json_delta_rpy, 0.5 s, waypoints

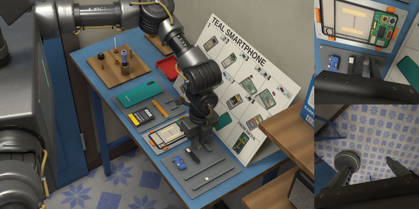R 372 -516 1058, 0 0 -100, 0 -100 0, 110. L 544 67 836, 0 0 -100, 93 36 0, 17. Base. Camera 260 -795 1939, 12 69 -72, 98 -19 -1

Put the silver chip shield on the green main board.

{"right": {"position": {"x": 0.0, "y": 0.1, "z": 0.0}}, "left": {"position": {"x": -1.8, "y": 9.7, "z": 23.6}, "rotation": {"roll": 0.2, "pitch": -0.3, "yaw": 0.0}, "grip": 0.12}}
